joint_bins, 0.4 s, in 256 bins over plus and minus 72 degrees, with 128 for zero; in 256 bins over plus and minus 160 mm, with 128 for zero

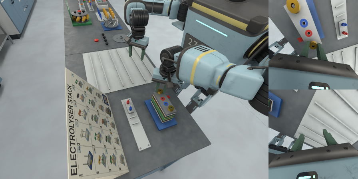R joints 99 49 -81 123 90 -96 37, 381 -198 184, 1 1 -100, 60 -80 0, 65. L joints 115 22 -108 113 95 -73 134, 376 53 135, 0 0 -100, 71 -70 0, 25. Torso joints 495. Base. Camera 713 333 619, -35 -54 -76, -88 48 6

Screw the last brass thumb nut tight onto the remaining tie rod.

128 128 128 128 128 128 128 150 127 128 129 128 128 127 119 1 128 128 128 128
